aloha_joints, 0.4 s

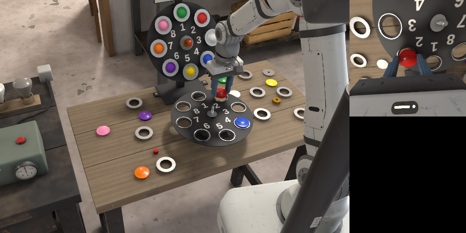R joints -13 24 113 0 43 0, 526 108 105, 0 0 -100, -23 97 0, 43. Torso joints 451. Camera -356 446 847, 72 -15 -68, -18 -98 2
[-0.228, 0.416, 1.968, -0.001, 0.755, -0.005, 0.39, 0.451]

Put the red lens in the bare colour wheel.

[-0.220, 0.429, 1.970, -0.001, 0.741, -0.012, 0.36, 0.451]
